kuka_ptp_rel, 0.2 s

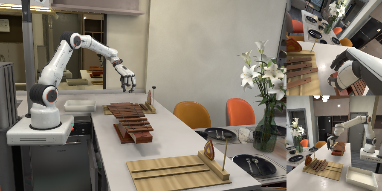R joints -55 29 80 -66 89 76, 540 435 197, 3 -1 -100, 82 -58 3, 34, tips 21 38 177, 33 94 178, 9 94 178, -14 57 94, -30 55 84. Torso joints 585. Base. Camera 444 -1319 589, 12 96 -24, 99 -11 5

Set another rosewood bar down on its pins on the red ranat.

PTP_REL {A1 -1.37, A2 3.07, A3 -3.33, A4 1.21, A5 -4.36, A6 -3.88}
